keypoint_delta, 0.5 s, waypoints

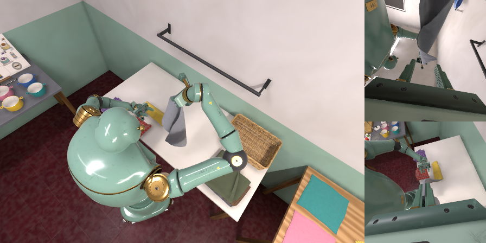R 1 703 552, -50 75 42, 64 0 77, 3. L -166 1019 673, 65 -53 -54, 64 1 77, 49. Base. Camera 1288, 5 86 51, 100 -6 0

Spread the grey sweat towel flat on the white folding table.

R482487514534530478529529471 L528517479479462520479462520 B500500500
